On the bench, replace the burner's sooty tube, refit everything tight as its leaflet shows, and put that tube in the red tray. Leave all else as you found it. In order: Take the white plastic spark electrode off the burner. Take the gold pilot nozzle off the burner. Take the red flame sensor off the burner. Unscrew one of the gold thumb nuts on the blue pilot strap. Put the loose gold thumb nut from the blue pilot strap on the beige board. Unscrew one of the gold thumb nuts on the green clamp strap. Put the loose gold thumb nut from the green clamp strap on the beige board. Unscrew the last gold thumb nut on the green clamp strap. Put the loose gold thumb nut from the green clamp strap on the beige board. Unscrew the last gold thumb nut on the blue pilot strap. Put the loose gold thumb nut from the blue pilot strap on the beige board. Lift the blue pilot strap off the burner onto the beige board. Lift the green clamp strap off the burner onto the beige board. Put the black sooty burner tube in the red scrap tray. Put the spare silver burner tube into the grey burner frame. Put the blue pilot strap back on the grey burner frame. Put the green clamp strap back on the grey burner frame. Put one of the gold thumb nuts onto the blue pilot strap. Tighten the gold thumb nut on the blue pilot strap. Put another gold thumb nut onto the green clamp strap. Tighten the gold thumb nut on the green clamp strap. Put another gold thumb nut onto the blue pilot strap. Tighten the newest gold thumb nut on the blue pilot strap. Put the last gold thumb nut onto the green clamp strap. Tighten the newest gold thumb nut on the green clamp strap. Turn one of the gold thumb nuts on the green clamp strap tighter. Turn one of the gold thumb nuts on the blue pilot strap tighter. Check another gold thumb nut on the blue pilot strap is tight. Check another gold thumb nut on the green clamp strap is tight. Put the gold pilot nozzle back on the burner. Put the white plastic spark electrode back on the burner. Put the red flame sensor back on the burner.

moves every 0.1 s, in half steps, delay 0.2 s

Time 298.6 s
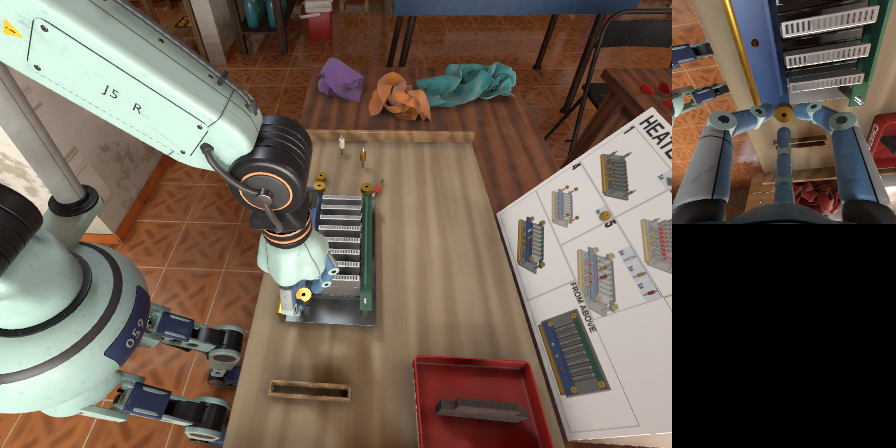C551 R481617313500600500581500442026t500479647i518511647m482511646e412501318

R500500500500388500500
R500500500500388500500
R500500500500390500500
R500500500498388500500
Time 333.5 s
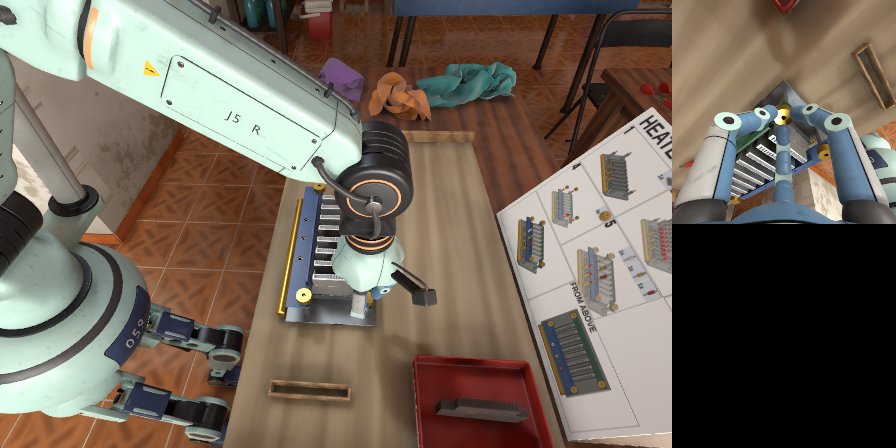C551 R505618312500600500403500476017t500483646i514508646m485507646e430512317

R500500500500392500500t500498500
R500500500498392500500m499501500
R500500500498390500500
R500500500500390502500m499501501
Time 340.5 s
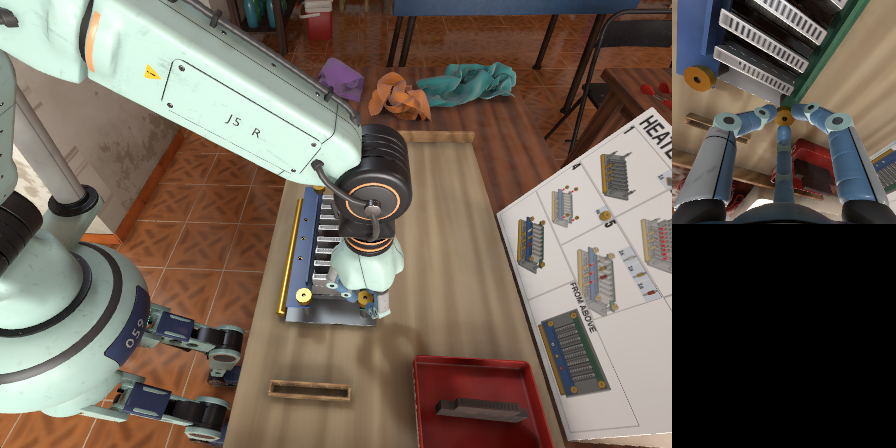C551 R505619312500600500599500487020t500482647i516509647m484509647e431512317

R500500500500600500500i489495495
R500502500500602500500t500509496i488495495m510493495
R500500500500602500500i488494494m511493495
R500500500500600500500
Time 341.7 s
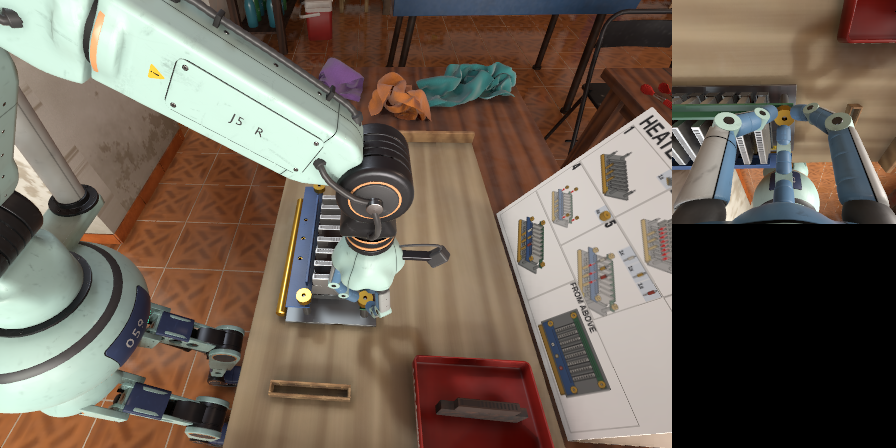C551 R505619312500600500428500430018t500483647i515508647m485508647e431513317

R500500498500560498500
R500500500500520500500
hold
hold
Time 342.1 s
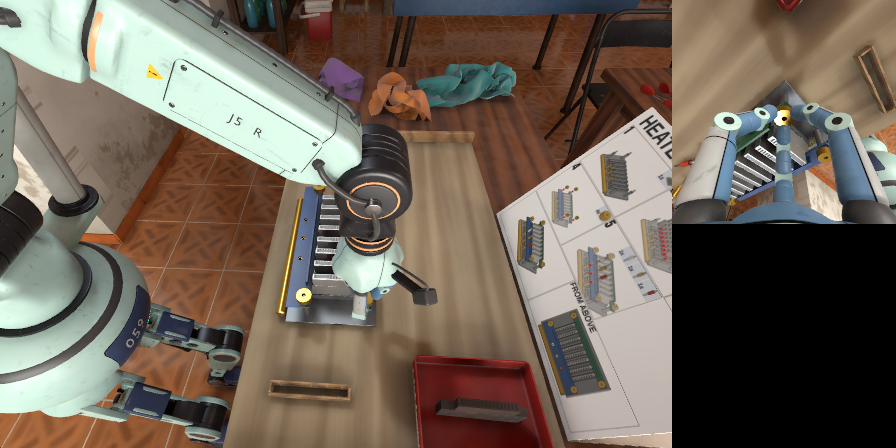C551 R505619312500600500402500478018t500483647i515508646m485508647e431513317

Rt500507497i492496496m508495496
R500498498t500503498i496498498m504498498
R500492498t500501500i499500500m501500500
R500488500500474500500t500498500i502501500m498501500
R500488500500432500500t500496500i504502500m497502500
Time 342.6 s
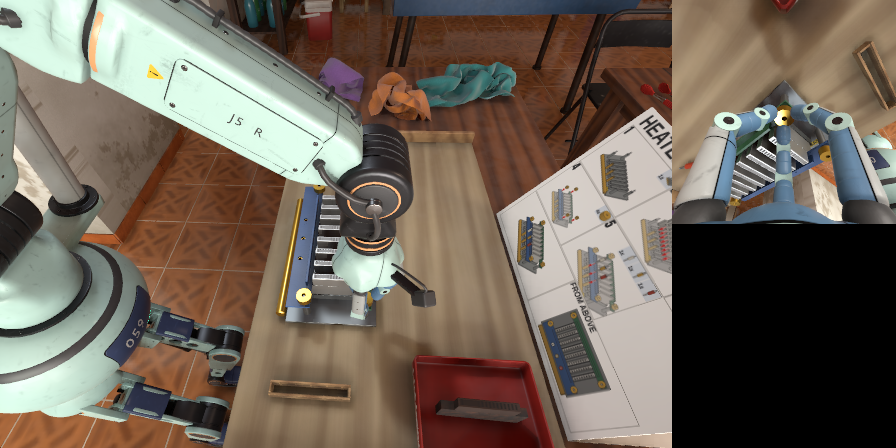C551 R505619312500600500402500478019t500482647i515509647m484508647e430512317

R500494500500402500500i504502500m496502500
R500498500500392500500
R500500500500392500500m499501500
R500500500498390500500
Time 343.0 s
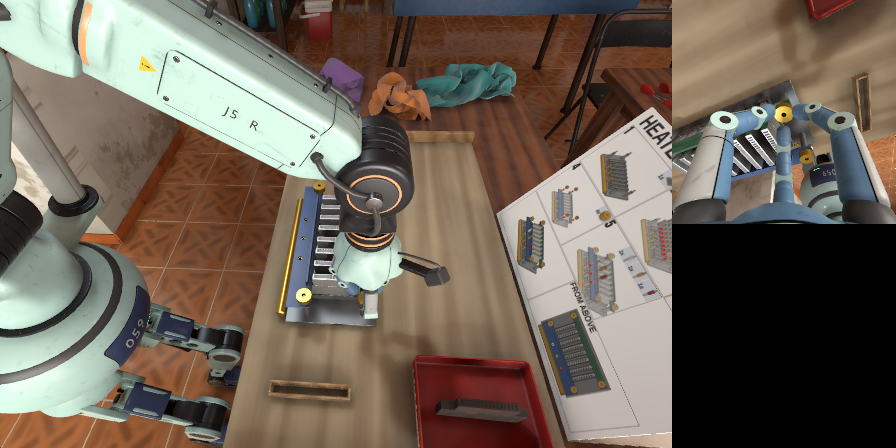C551 R505617312500600500422500438025t500479647i518510646m482510647e430512317

R500500500498390500500
R500500500500392502500
R500500500500392502500
R500502500500390500500
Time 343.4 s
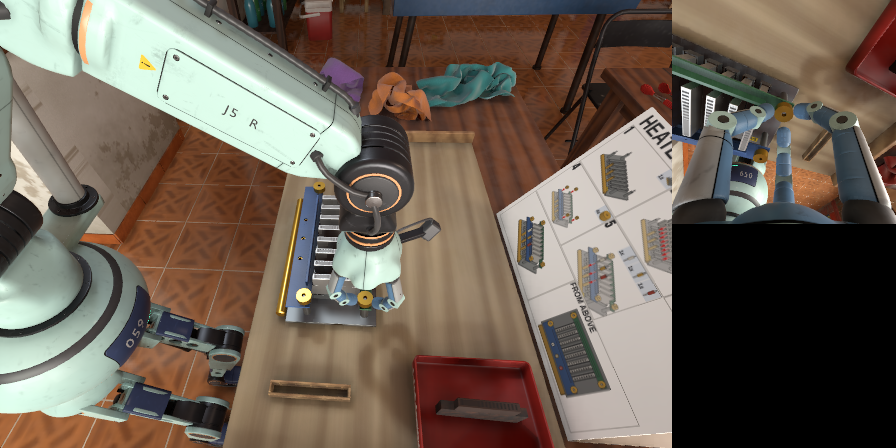C551 R505617312500600499493500400027t500478647i519511646m481510647e430512317

R500500500500390500500
R500500500500392500500
R500502500500392500500
R500506500500392500500
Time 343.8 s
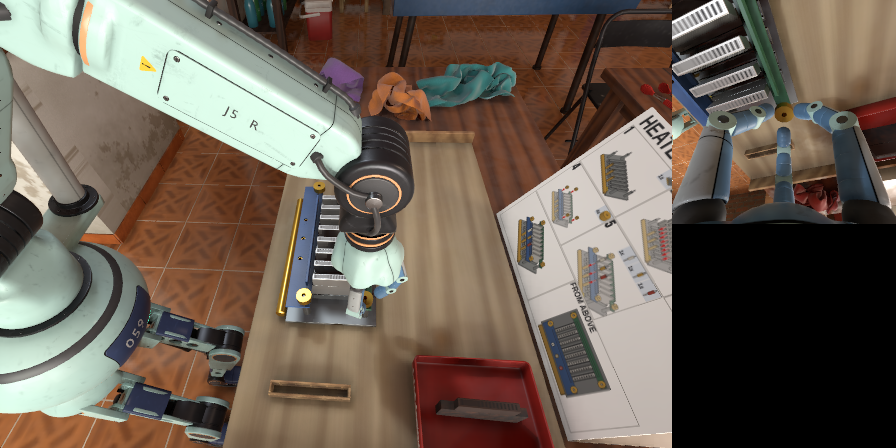C551 R505617312500600500569500427027t500478647i519511646m481510647e430512317

R500508500498416500500
R500510500498460500500
R500508500
hold
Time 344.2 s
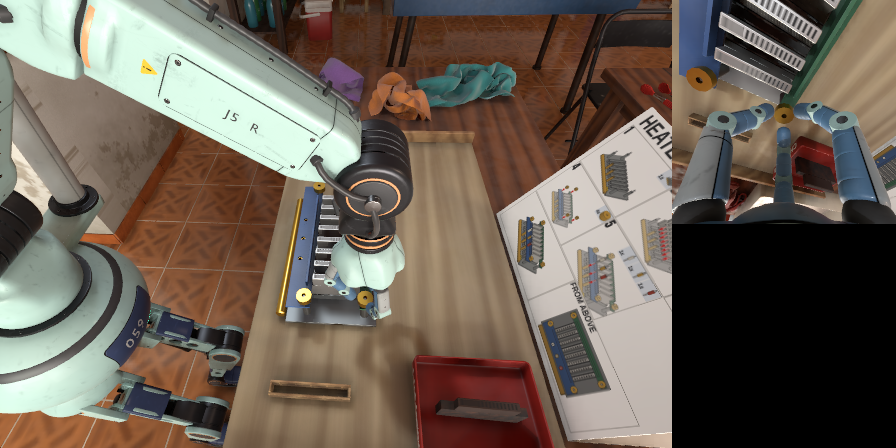C551 R505618312500600500600500493027t500478647i519511646m481510647e430512317

hold
hold
R500500500500502500500t500505500i496498500m505497500
R500500500500506500500
R500502500500506500500t500505500i496498500m505497500
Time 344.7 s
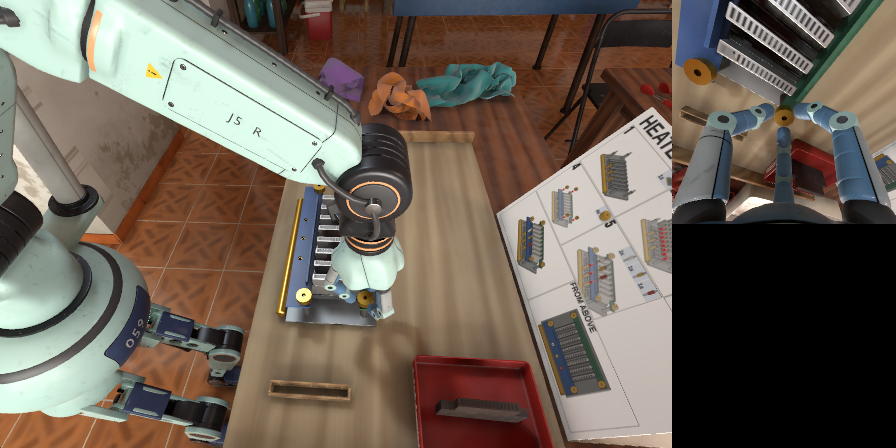C551 R505619311500600500600500497027t500478647i519511646m481510647e430512317

R500502500500508500500t500501499i499500499m502499499
R500502500500522500500t500504498i495497498m506497497
R500502500502540500500t500508496i490495495m510494494
R500502500502566500500t500509496i488494494m512492493
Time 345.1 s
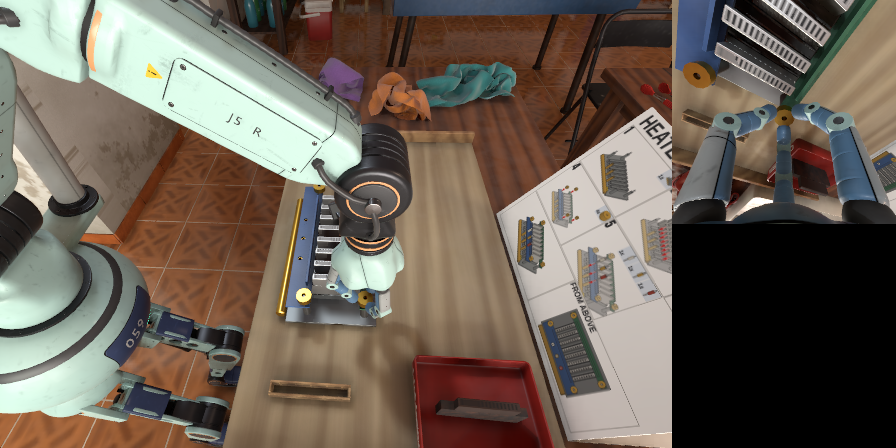C551 R505619311500600500600500493021t500482647i517509647m484509648e431512317

R500500500500588500500
R500500502500598500500
R500500500500600500500m510493495
R500500500500600500500i489496495
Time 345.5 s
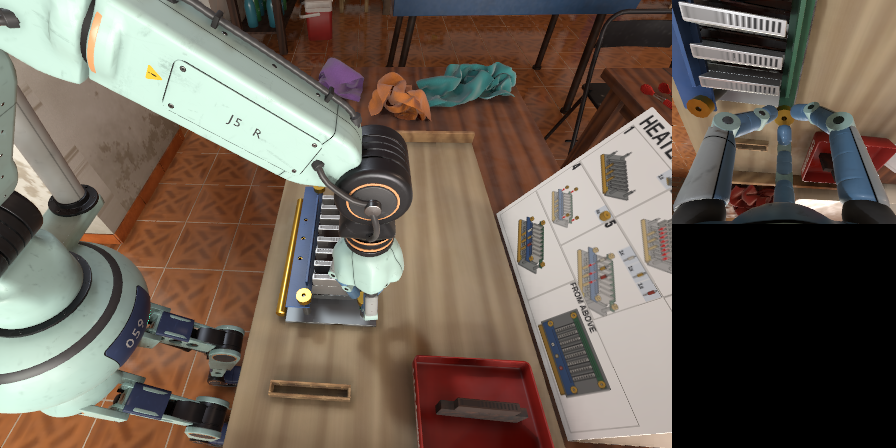C551 R505619311500600500585500448018t500483646i516508646m486509646e431513317

R500502500500600500500
R500502500502602500500
R500500500501602498500
R500500500500600500500
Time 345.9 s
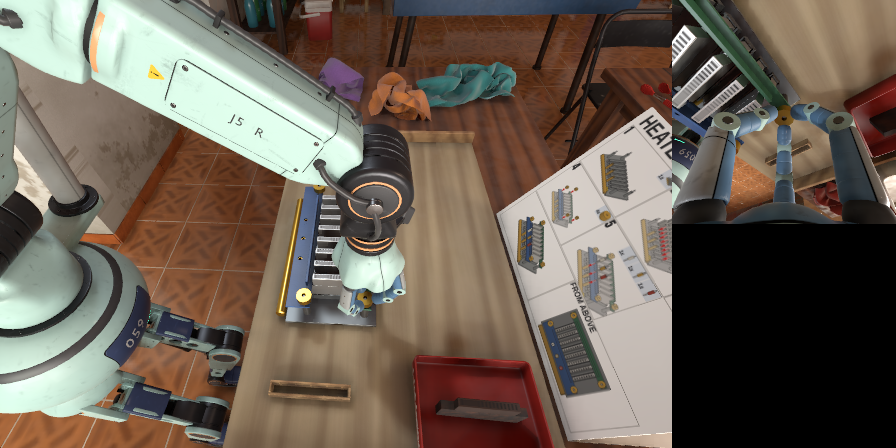C551 R505619312500600500526500403018t500483646i516508646m486509647e431513317

R500500500500602500500m510492494
R500502500500602500500
R500502500500600500500
R500500500500600500500
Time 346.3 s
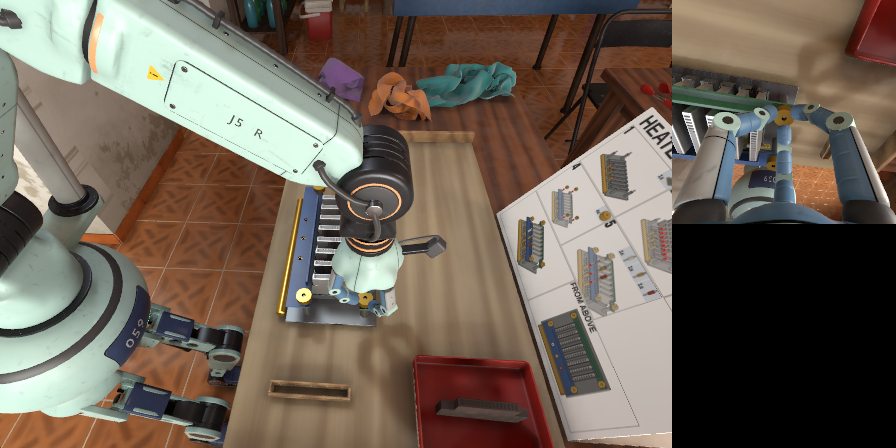C551 R505619312500600500451500413018t500483646i516508646m486509647e431513317

R500500500500594500500t500507497i490498496m508492495
R502502500500560500500t500506498i491499497m506492497
R502502500t500505498i494500498m503492497
Rm503491497
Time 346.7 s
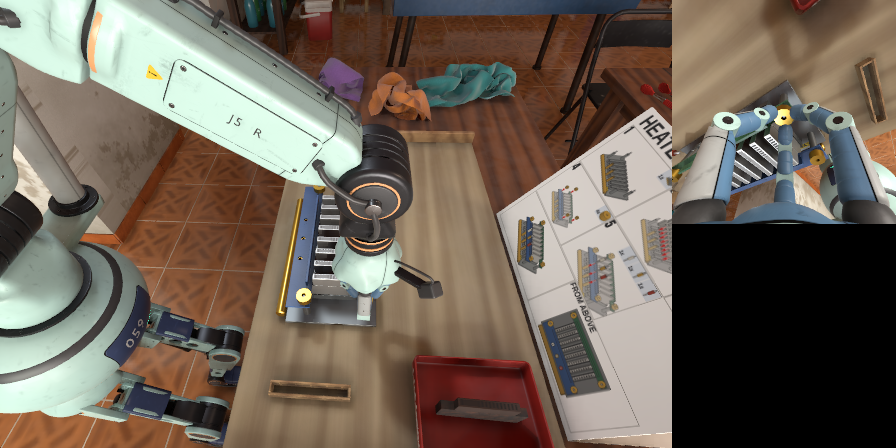C551 R505619312500600500405500469017t500483646i515507645m487510646e431513317

hold
R500500500500500500500
Ri495500499
hold
Ri497498499m504496498
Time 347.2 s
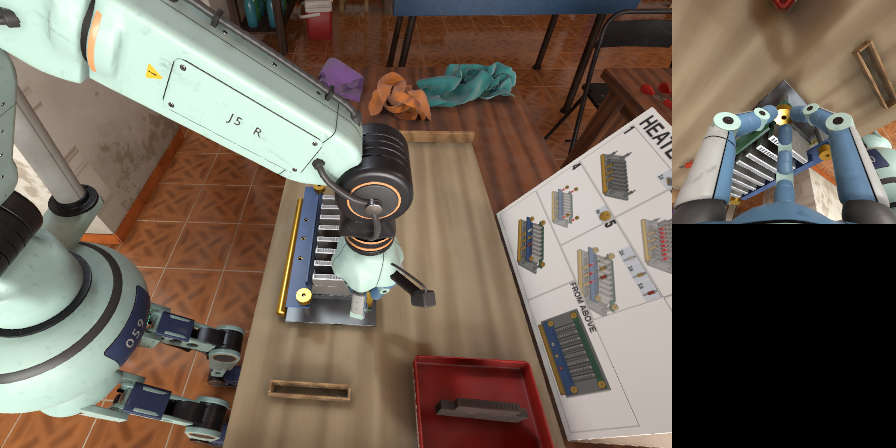C551 R505619312500600500402500478015t500484646i513509645m486507646e430512317

Rt500503499i496496498m508500498
Rm507500498
R502506500500498500500t500499500i499498499m503502499
R502504500500496500500t500493502i504501501m497505501
R501488498500498500500t500490502i507503501m494507501
R501474506500494500500t500490502i508503502m493507502
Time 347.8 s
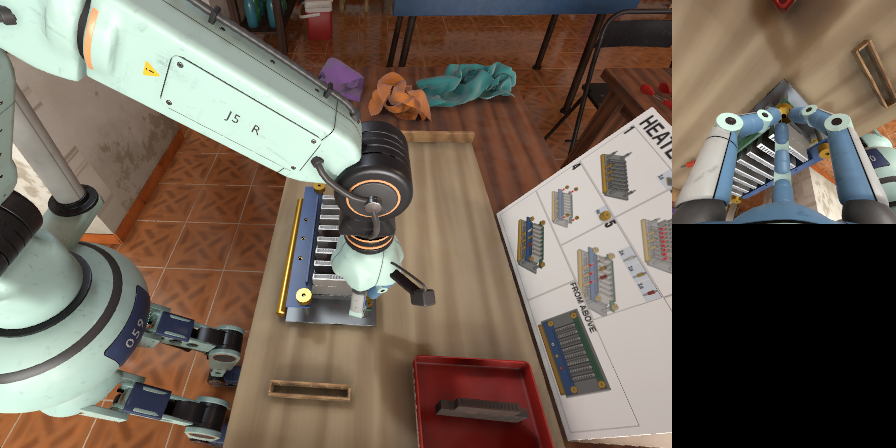C551 R505619312500600500402500478011t500488644i512508645m487504645e430512317

R503468528500480500500t500495501m495504501
R503472555500460500500i502501501
R506482585500440500500
R509490605498424500500t500501500
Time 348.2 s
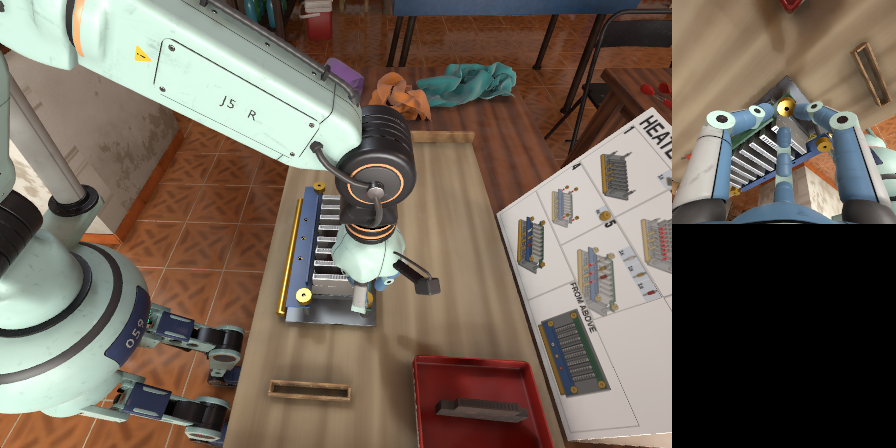C551 R506613316500600500406500467029t500477647i519511647m481511646e428511319

R509496615500414500500
R510500617500412500500
R508502619500410500500
R508502617502412501500
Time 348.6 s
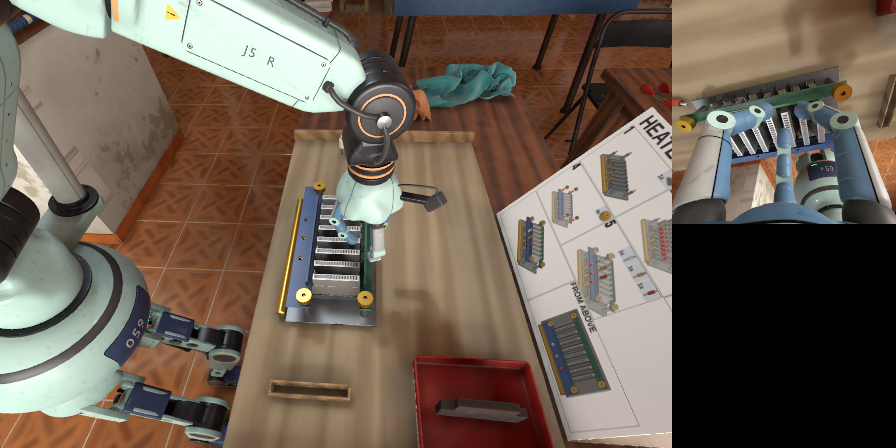C551 R507611336500600500433500426029t500478647i520511647m480511647e429512325

R509504615502416501500
R508508603502426500500
R507516579502444500500
R504522550500464500500
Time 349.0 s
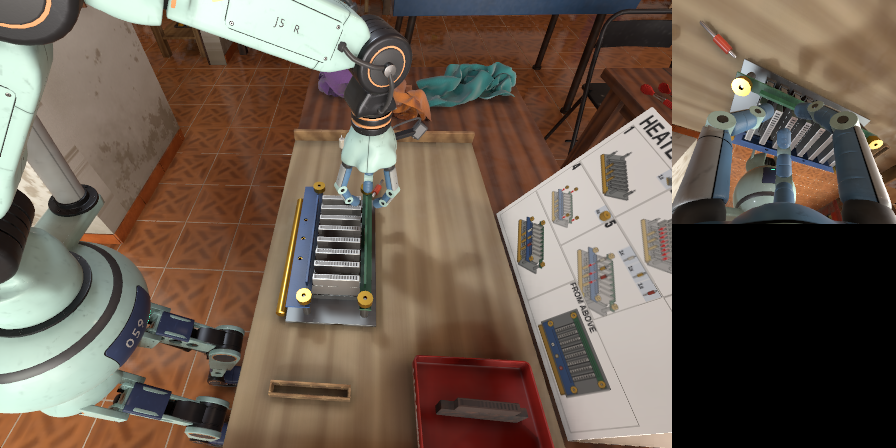C551 R509612361500600499494499400029t500478647i520511647m480511647e433516336

R502524524500482500500
R499520506
R500512498
hold
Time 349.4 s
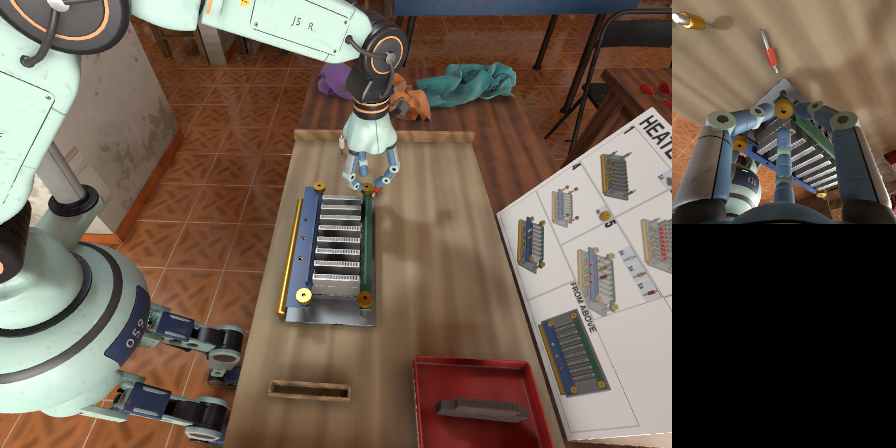C551 R510617374500600499525499403029t500478647i520511647m480511647e437521342

hold
R500504500
R500508500
R500510500
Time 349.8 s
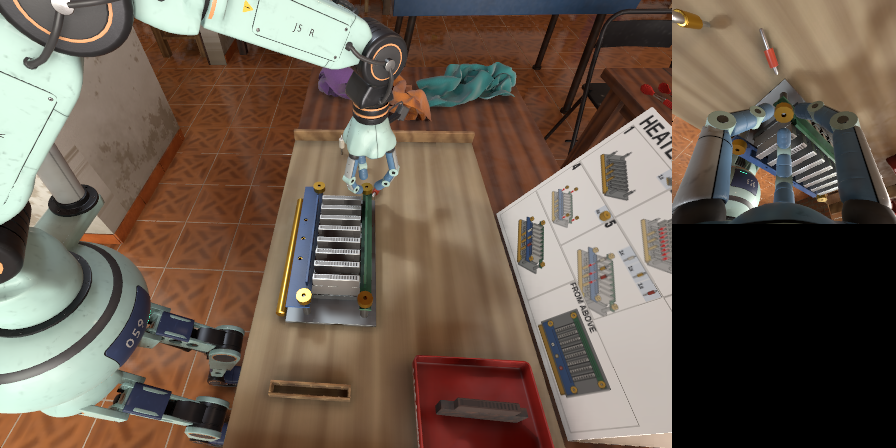C551 R510617374500600499524500403029t500478647i520511647m480511647e437521342

R500510500
hold
hold
hold
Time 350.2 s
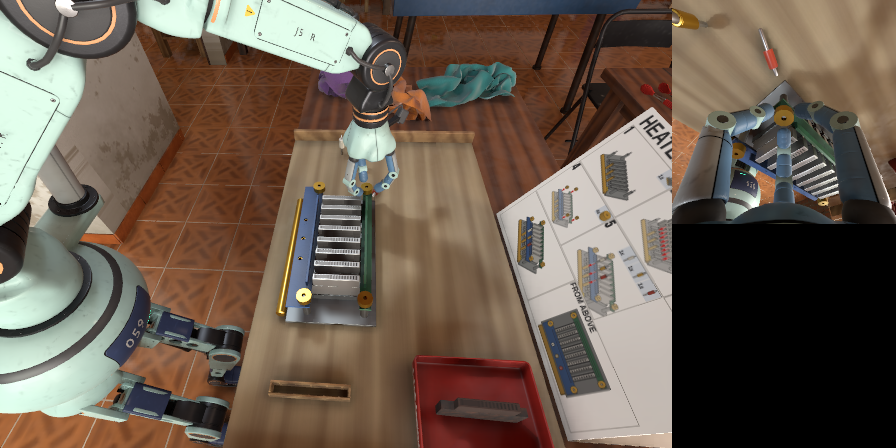C551 R510619374500600500524500403029t500478647i520511647m480511647e437522342

R500502500502502500500t500505500i495497500m504497500
R500502500502504500500
R500500500500504500500t500505500i495497500m504497500
R500500500500504500500t500500499i495497500m505498500
R500502500500506500500t500504499i496497498m504498499
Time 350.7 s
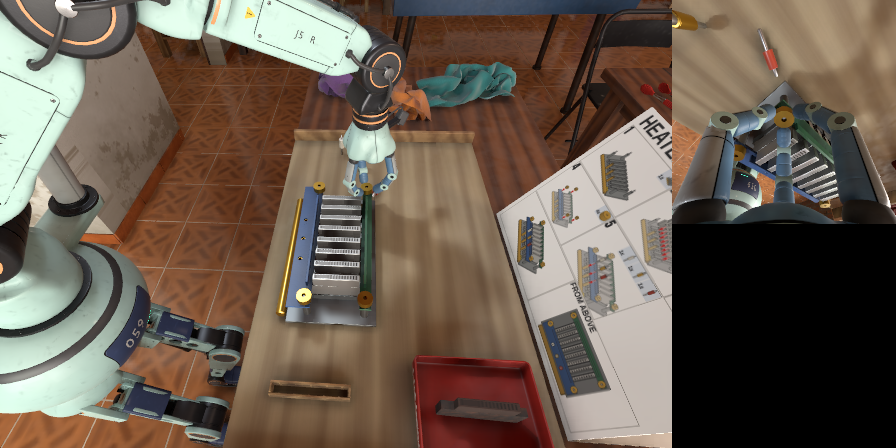C551 R510620374500600500522500403022t500481647i516509647m483509647e437522342

R500500498500510500500t500510496i488493493m511494494
R500500500500520500500t500516493i481490488m518490489
R500500500500536500500t500517491i478489486m520489487
R500500500500560500500i479490487m519488488
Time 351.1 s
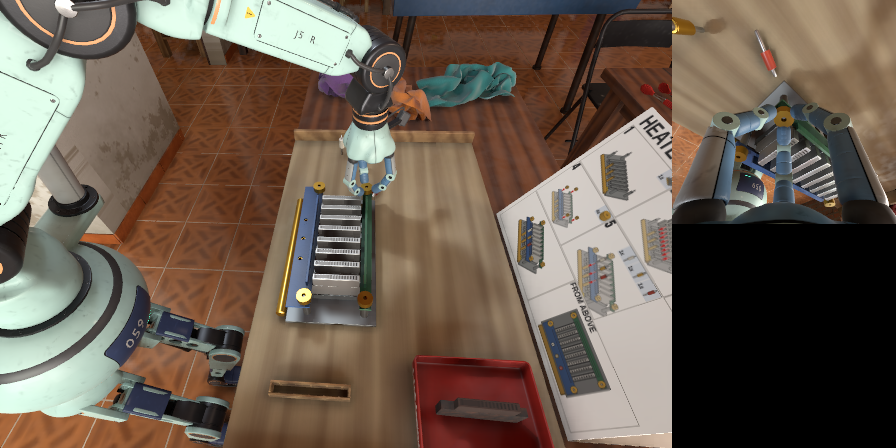C551 R510620374500600500516500401019t500482647i515508647m485509647e437522342

R500500500500580500500m517487488
R500498500500590500500i477494488m516485489
R500498500500586500500t500515493m515484489
R500498500500552500500i476496488m515483489
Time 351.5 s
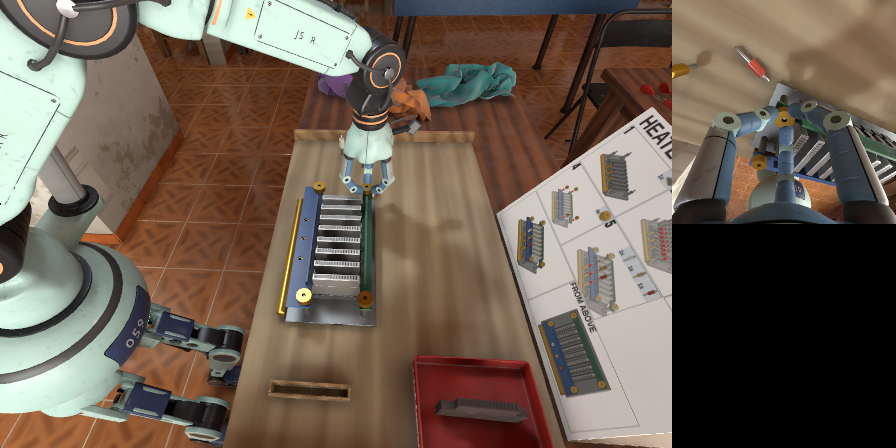C551 R510620374500600500467500406017t500484646i516504646m487511646e438522342

R500498500500518500500
Ri475497487m514482488
hold
hold
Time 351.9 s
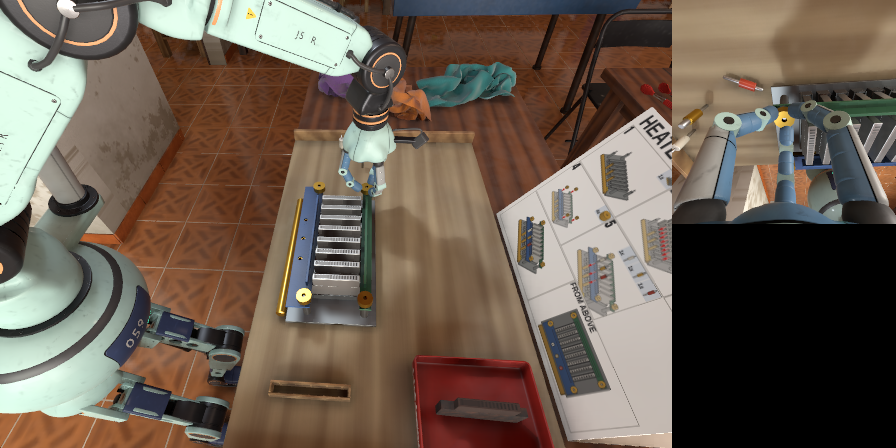C551 R510620374500600500439500421017t500484646i516504646m487511646e438522342

Ri475498487m514481488
hold
R498498500i474499488m514480488
hold
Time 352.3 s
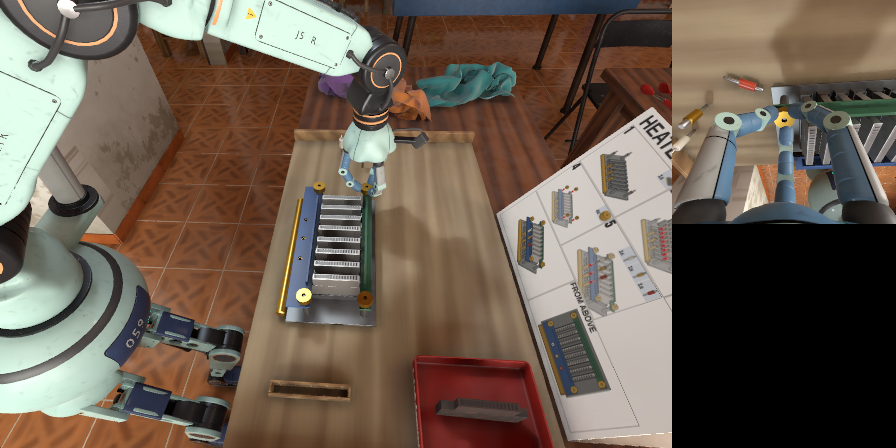C551 R510620374500600500439500421017t500484646i516505646m487511646e438522342

hold
R498496500t500508497i488497495m509491495
R498496500500500500500t500501500i500499500m501500500
R498498500500502500500t500498500i502501500m498501500
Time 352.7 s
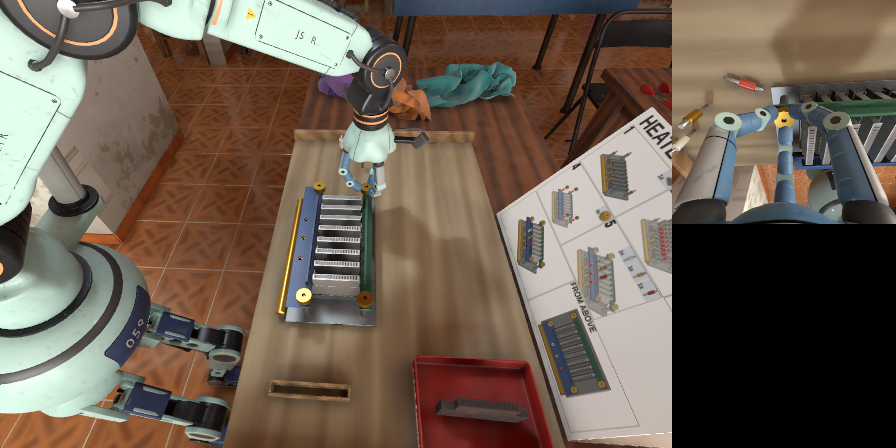C551 R510620374500600500439500421018t500484646i516506647m486510646e437522342

R498496500500504500500t500496499i503502499m496502499
R500482500t500497499i502502499
R496468499500494500500m498501500
R480464501500470500500t500499500i501502500
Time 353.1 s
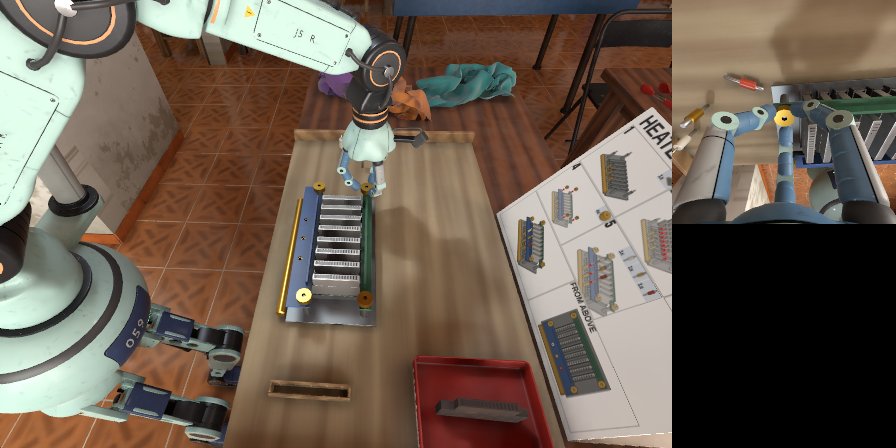C551 R510619374500600500438500421024t500480646i519506646m484512646e437522342

R462468503500444500500t500499501i500503501m499499501
R447478502500426500500i500503500m498499500
R437490505498414500500t500499500
R432500506498408500500t500499500m499499500
